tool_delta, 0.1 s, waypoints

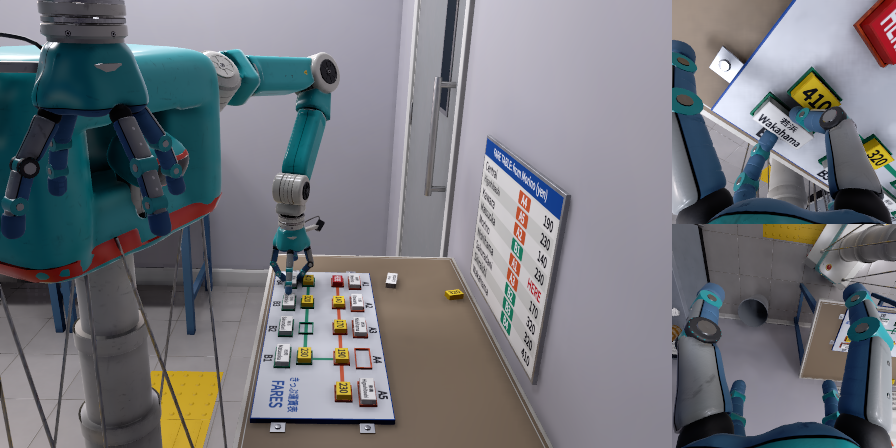R -186 154 449, 0 100 -1, 60 1 80, 126, tips 0 -73 123, 72 0 123, 0 72 123, -72 0 123. L -85 589 1216, 1 100 0, 100 -1 -1, 21, tips 0 16 123, 90 0 113, 0 -18 123, -90 0 113. Base. Camera 1435, 1 35 94, 100 -3 0

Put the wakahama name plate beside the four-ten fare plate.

R499500500499500499500i500500500 L500500500500500500505t500503500i500500500m500497500r500500500 B499500499
